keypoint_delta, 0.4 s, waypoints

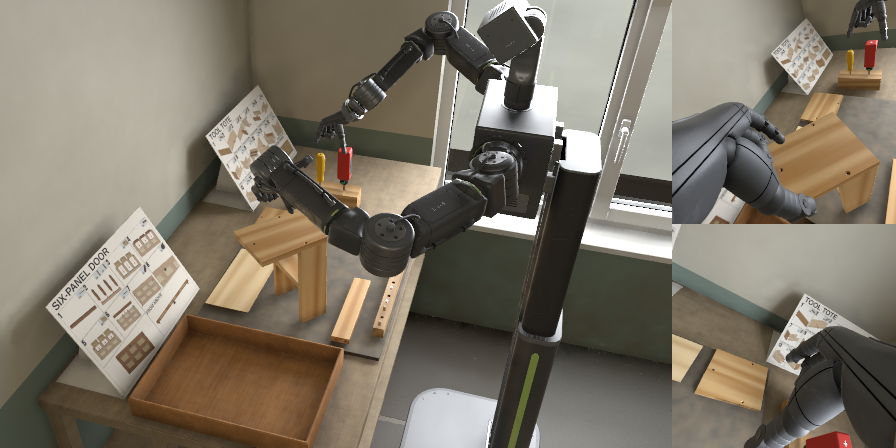R -6 951 1705, -11 99 -11, -85 -3 52, 59, tips 13 -11 103, 13 85 105, 5 37 62, -8 34 55, -18 33 50. L -111 871 1293, 30 94 17, 56 -3 -83, 41, tips 13 -3 104, 13 -76 105, 5 -36 62, -8 -33 55, -18 -33 50. Base. Camera 2134, 1 58 81, 100 -2 0

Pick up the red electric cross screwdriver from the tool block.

R512489563509500515509501498t500500500i500503498m500500500r500500500l500500500 L500500500503499497498499504t500500500i500500500m500500500l500500500 B500500500
